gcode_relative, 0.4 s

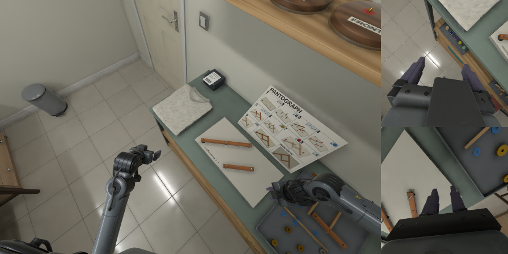R 317 -366 102, 0 0 -100, -93 -37 0, 30. L 369 260 163, 47 2 -88, 1 -100 -2, 94. Base. Camera 220 14 864, 42 10 -90, 23 -97 0

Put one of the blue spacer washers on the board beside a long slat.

T1 G91 G1 X-51.8 Y-71.5 Z-3.7 A-0.1 B0.0 C6.3 S30.4
